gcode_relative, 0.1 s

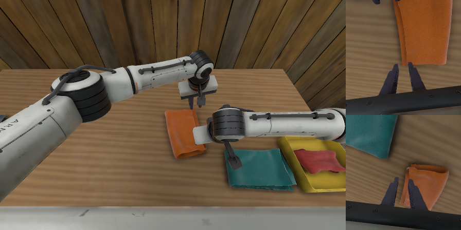R 397 -134 842, 35 -7 -94, -14 98 -12, 28. L 559 -100 841, 22 -9 -97, -16 98 -13, 28. Base. Head 0 55. Camera 143 0 1351, 58 0 -81, 0 -100 0

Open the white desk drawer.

M100 (base) -3.3 0.0 0.0
